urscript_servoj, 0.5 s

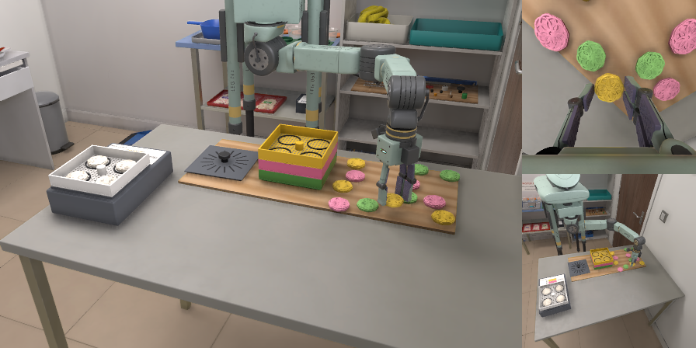R joints -72 94 84 71 89 97 145, 726 374 61, 0 0 -100, -59 81 0, 49. Torso joints 618. Base. Camera 1719 247 656, -86 -16 -49, -17 99 -2
servoj([-1.2610, 1.6350, 1.4674, 1.2392, 1.5477, 1.6866, 2.5310])
rq_move(152)
set_torso([0.618])
set_base([0.000, 0.000, 0.0000])

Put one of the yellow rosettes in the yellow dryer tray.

servoj([-1.3693, 1.7328, 1.4008, 1.5913, 1.4032, 1.7348, 2.2824])
rq_move(155)
